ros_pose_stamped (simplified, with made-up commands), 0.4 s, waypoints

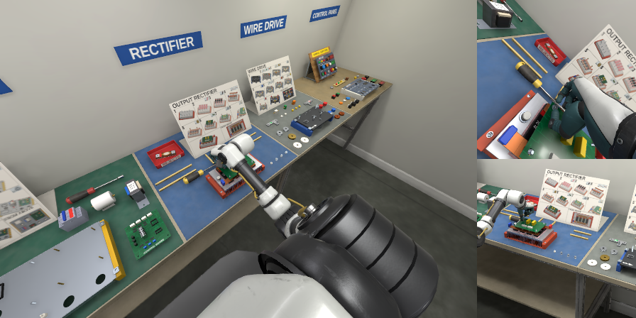R 505 -317 84, 8 0 -100, 98 20 8, 6, tips 17 32 107, 18 63 108, 7 43 74, -10 40 66, -21 39 60. Base. Head -40 48. Camera 52 -55 699, 51 -43 -74, -64 -77 0
pose: {position: {x: 0.5052, y: -0.3173, z: 0.0841}, orientation: {x: 0.630, y: 0.775, z: 0.027, w: 0.031}}
gripper: {position: 0.0061}
thumb: {thumb_x: 0.0174, thumb_y: 0.0318, thumb_z: 0.1067}
index: {index_x: 0.0182, index_y: 0.0626, index_z: 0.1081}
middle: {middle_x: 0.0065, middle_y: 0.0433, middle_z: 0.0740}
ring: {ring_x: -0.0097, ring_y: 0.0402, ring_z: 0.0658}
little: {little_x: -0.0214, little_y: 0.0393, little_z: 0.0595}
base: {forward: 0.0000, left: 0.0000, turn_left: 0.000}
head: {pan: -0.696, tilt: 0.835}

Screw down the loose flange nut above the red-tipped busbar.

pose: {position: {x: 0.5061, y: -0.3144, z: 0.0819}, orientation: {x: 0.334, y: 0.941, z: 0.041, w: 0.014}}
gripper: {position: 0.0067}
index: {index_x: 0.0189, index_y: 0.0626, index_z: 0.1081}
middle: {middle_x: 0.0065, middle_y: 0.0433, middle_z: 0.0736}
little: {little_x: -0.0208, little_y: 0.0392, little_z: 0.0590}
